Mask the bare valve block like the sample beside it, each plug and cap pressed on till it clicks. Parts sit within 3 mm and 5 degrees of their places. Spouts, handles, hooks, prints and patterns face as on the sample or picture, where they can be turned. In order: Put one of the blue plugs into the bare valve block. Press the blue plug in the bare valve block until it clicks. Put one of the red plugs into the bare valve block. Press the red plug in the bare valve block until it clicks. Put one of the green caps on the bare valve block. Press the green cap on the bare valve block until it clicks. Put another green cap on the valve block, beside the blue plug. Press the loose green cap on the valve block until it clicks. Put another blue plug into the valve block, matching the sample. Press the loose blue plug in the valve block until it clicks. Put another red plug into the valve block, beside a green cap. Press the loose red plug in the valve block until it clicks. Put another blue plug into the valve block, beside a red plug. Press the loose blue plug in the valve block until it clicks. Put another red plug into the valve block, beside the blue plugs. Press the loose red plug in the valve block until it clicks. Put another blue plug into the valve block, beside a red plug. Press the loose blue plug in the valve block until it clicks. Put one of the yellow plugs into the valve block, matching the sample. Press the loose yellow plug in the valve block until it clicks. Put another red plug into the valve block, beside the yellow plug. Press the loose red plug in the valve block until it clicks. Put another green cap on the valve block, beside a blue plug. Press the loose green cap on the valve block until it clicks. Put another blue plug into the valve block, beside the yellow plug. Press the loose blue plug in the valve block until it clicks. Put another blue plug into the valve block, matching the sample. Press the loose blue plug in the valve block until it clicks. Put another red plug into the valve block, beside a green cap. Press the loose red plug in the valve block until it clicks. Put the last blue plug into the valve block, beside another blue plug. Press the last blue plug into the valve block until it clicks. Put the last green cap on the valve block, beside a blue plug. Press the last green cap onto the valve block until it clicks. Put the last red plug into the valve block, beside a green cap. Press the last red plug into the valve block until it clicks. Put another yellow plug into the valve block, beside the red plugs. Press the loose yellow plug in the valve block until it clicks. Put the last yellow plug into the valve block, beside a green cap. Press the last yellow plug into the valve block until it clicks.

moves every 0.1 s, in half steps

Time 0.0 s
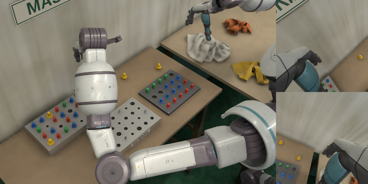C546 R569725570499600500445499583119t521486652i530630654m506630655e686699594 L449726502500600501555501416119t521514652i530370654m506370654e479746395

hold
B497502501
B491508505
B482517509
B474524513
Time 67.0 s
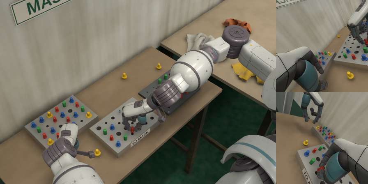C546 R494781467493600501402493518000t522542653i524571655m509555583e605725546 L438770437497597524514524404010t521464653i523420655m509446593e503718305

R498518499
R500516500
R500514500
R500514500
R500510500
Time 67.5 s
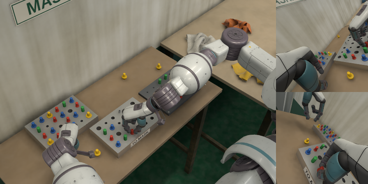C546 R493785467493600501402493518000t522542653i524571655m509555583e605728545 L438770437497597524514524404010t521464653i523420655m509446593e503718305

hold
hold
hold
Rt500502499i500497499
Rt500499500i500499500
Ri500501500
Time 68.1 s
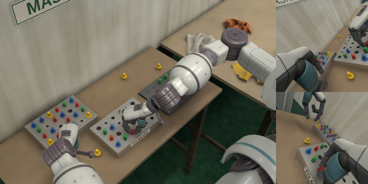C546 R493785467493600501402493518001t521541653i524571655m509555583e605728546 L438770437497597524514524404010t521464653i523420655m509446593e503718305

hold
Rt500499500i500502500
hold
Rt500495500i499505500m500500501
Rt500495500i499507500m500500503
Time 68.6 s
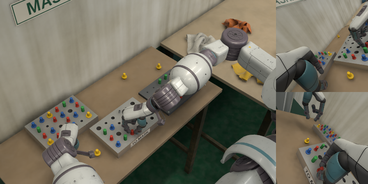C546 R493785467493600501402493518005t521539653i524574655m509555583e605728546 L438770437497597524514524404010t521464653i523420655m509446593e503718305

Rt500497500
Rm500500503
Ri500501500m500500503
hold
R500486500501500502500m500500503
R498464501502500506500m500500503e504476501
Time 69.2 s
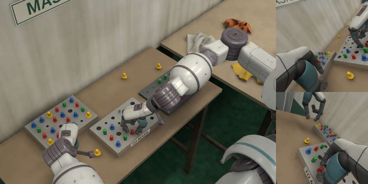C546 R493784467493600501402492518011t521536653i523580655m509555589e605728546 L438770437497597524514524404010t521464653i523420655m509446593e503718305

R488456503502500508500
R474472505503500510500m500500503
R472498503
R484518502499500504500
R496528501
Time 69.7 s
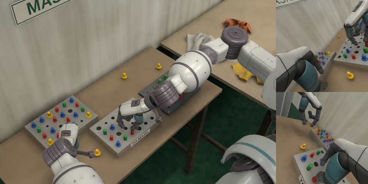C546 R489780468487599502403487518010t522537653i523580655m509555593e604726545 L438770437497597524514524404010t521464653i523420655m509446593e503718305

R504532501
R504538499
Rt501496502e501512502
R492522502
R489498505t502492503
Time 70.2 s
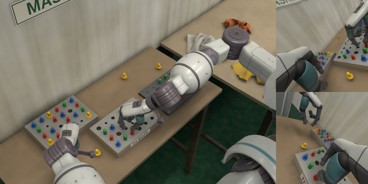C546 R490780468487599502402487518005t520541652i523580655m509555593e604727545 L438770436496597524514524404010t521464653i523420655m509446593e503718305

R489486505t502491503
R494488502t502493502
Rt500499500
Rt500502499
Rt499503499
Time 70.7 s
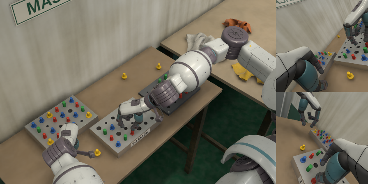C546 R489778468486599502403486518013t522534654i523580655m509555593e604726545 L438770437496597524514524404010t521464653i523420655m509446593e503718305

R504496509
R516486523e523486515
R534482543499500498500e545482529
R553488567e567490542
R565496582499500498500e586500552
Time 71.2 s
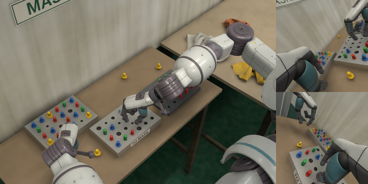C546 R495776476487599502403487518011t521536654i523580655m509555593e612724550 L438770436497597524514524404010t521464653i523420655m509446593e503718305

R569502587499500496500e592502550
R569500587e597498547
R566502586e598502542
R568500585499500496500e599504538
R568500585e599500532
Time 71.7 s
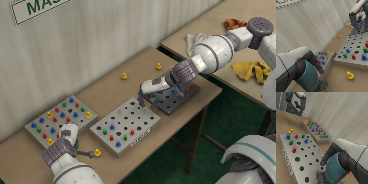C546 R512776498488599502402488518011t521536654i523580655m509555593e638725563 L438770437497597524514524404010t521464653i523420655m509446593e503718305

R567500588501500496500e600498527
R566500586e601500523
R568502585499500496500e602502518
R566500586499500496500
R566506584499500496500
